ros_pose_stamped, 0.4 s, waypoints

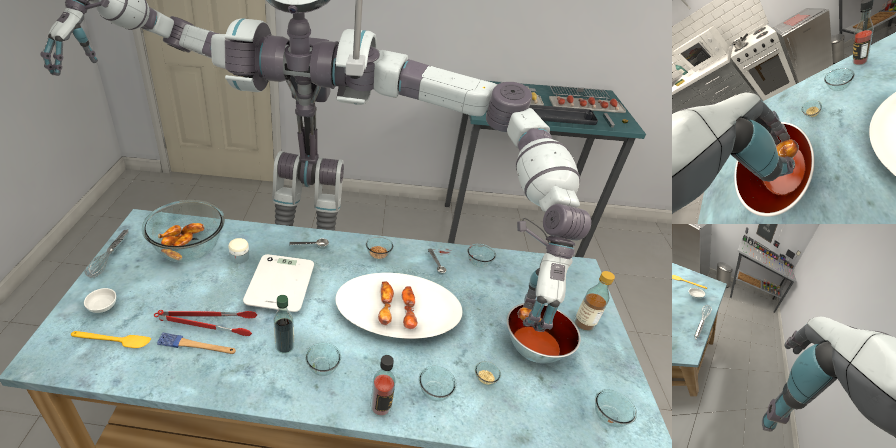R 192 -740 449, 1 0 -100, 94 -34 1, 119, tips 21 -14 152, 30 130 154, 6 130 155. L 640 785 116, -1 -13 -99, -99 -10 3, 29, tips 21 -33 153, 30 -82 154, 5 -83 155. Base. Camera 1605 469 1060, -78 -16 -61, -22 97 3
right_pose: {position: {x: 0.1917, y: -0.7397, z: 0.4487}, orientation: {x: 0.817, y: 0.576, z: 0.004, w: 0.002}}
right_gripper: {position: 0.1190}
right_thumb: {thumb_x: 0.0213, thumb_y: -0.0137, thumb_z: 0.1519}
right_index: {index_x: 0.0299, index_y: 0.1296, index_z: 0.1536}
right_middle: {middle_x: 0.0058, middle_y: 0.1303, middle_z: 0.1545}
left_pose: {position: {x: 0.6396, y: 0.7852, z: 0.1156}, orientation: {x: 0.740, y: -0.670, z: 0.039, w: 0.054}}
left_gripper: {position: 0.0291}
left_thumb: {thumb_x: 0.0213, thumb_y: -0.0331, thumb_z: 0.1529}
left_index: {index_x: 0.0297, index_y: -0.0817, index_z: 0.1543}
left_middle: {middle_x: 0.0054, middle_y: -0.0835, middle_z: 0.1546}
base: {forward: 0.0000, left: 0.0000, turn_left: 0.000}

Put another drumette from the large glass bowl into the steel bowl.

right_pose: {position: {x: 0.1920, y: -0.7399, z: 0.4485}, orientation: {x: 0.815, y: 0.580, z: 0.004, w: 0.003}}
right_thumb: {thumb_x: 0.0212, thumb_y: -0.0135, thumb_z: 0.1519}
right_index: {index_x: 0.0300, index_y: 0.1295, index_z: 0.1536}
right_middle: {middle_x: 0.0057, middle_y: 0.1302, middle_z: 0.1545}
left_pose: {position: {x: 0.6418, y: 0.8052, z: 0.0511}, orientation: {x: 0.760, y: -0.648, z: 0.030, w: 0.044}}
left_gripper: {position: 0.0148}
left_thumb: {thumb_x: 0.0193, thumb_y: -0.0401, thumb_z: 0.1509}
left_index: {index_x: 0.0296, index_y: -0.0768, index_z: 0.1532}
left_middle: {middle_x: 0.0064, middle_y: -0.0785, middle_z: 0.1526}
base: {forward: -0.0002, left: -0.0001, turn_left: 0.000}
